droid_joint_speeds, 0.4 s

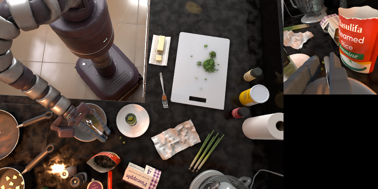R joints 45 21 29 28 71 14 0, 532 -302 100, 90 15 -40, 17 -99 1, 24. Torso joints 357. Camera 647 -172 1141, -14 13 -98, 67 74 0

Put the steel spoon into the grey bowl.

[0.09, -0.07, -0.04, 0.03, -0.04, -0.04, 0.12, 0.68, 0.000]
